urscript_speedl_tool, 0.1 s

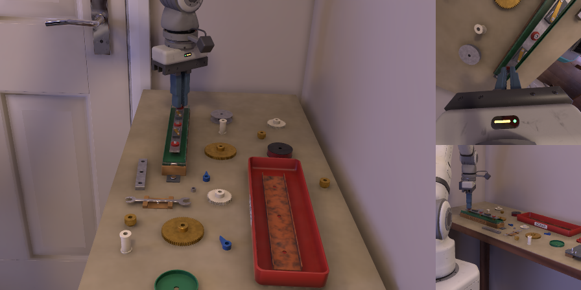R -63 385 930, 0 100 0, -75 0 -67, 7. Base. Camera 444, 2 47 89, 100 -5 0

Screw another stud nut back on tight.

speedl(in_tool([0.000, 0.000, 0.000, 0.00, 0.00, 0.00]), a=5)
rq_move(204)
set_base([0.000, 0.000, 0.00])
